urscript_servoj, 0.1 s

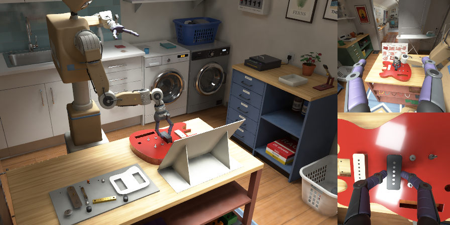R joints 5 14 8 89 12 -87 156, 363 -477 76, 13 -25 -96, -99 -9 -11, 28, tips 0 -22 146, 0 23 146. L joints 82 36 -68 139 -33 -20 -166, 292 -60 546, 21 -95 -21, -98 -21 0, 126, tips 0 75 146, 0 -74 147. Torso joints 704. Base. Camera -300 -1811 979, 40 79 -46, 90 -44 3
servoj([0.0868, 0.2416, 0.1376, 1.5576, 0.2080, -1.5114, 2.7170]) # right
rq_move(198) # right
set_thumb([0.000, -0.022, 0.146]) # right
set_index([0.000, 0.023, 0.146]) # right
servoj([1.4331, 0.6356, -1.1841, 2.4276, -0.5678, -0.3437, -2.8959]) # left
rq_move(0) # left
set_thumb([0.000, 0.075, 0.146]) # left
set_index([0.000, -0.074, 0.147]) # left
set_torso([0.704])
set_base([0.000, 0.000, 0.0000])

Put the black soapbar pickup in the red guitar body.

servoj([0.1101, 0.2473, 0.1285, 1.5278, 0.2061, -1.5348, 2.7157]) # right
rq_move(228) # right
set_thumb([0.000, -0.008, 0.141]) # right
set_index([0.000, 0.001, 0.138]) # right
servoj([1.4328, 0.6361, -1.1841, 2.4291, -0.5678, -0.3444, -2.8954]) # left
set_base([0.000, 0.000, -0.0001])
